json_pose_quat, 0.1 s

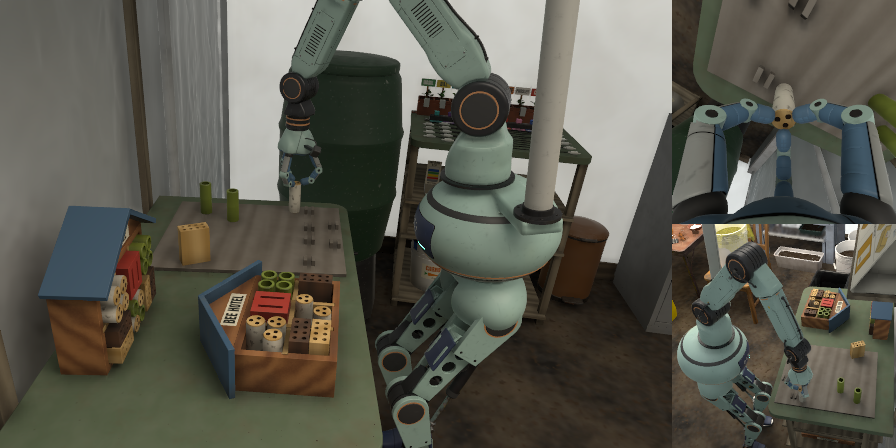R 368 -174 86, 0 0 -100, 100 -2 0, 23, tips 0 -20 133, 17 9 133, -17 9 133. Base. Camera 407 1110 581, -11 -90 -43, -99 9 7
{"arm": {"position": [0.368, -0.174, 0.086], "rotation": [0.001, 0.713, 0.701, 0.001], "gripper": 0.023, "thumb": [0.000, -0.020, 0.133], "index": [0.017, 0.009, 0.133], "middle": [-0.017, 0.009, 0.133]}, "base": [0.000, 0.000, 0.000]}

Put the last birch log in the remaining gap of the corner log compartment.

{"arm": {"position": [0.368, -0.174, 0.088], "gripper": 0.008, "thumb": [0.000, -0.016, 0.131], "index": [0.011, 0.006, 0.130], "middle": [-0.012, 0.006, 0.130]}}
